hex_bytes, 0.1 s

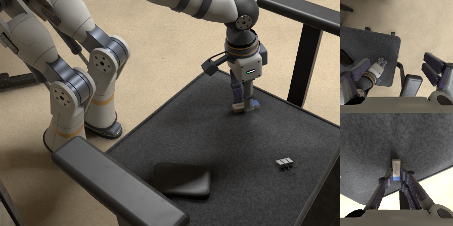R 142 642 677, 13 99 3, -25 1 97, 19. L 90 442 819, 0 100 0, 51 0 86, 120. Camera 1133, -3 71 71, 100 4 0

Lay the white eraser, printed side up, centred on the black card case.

7FF7F77C5800800800FF2800800800800800800000
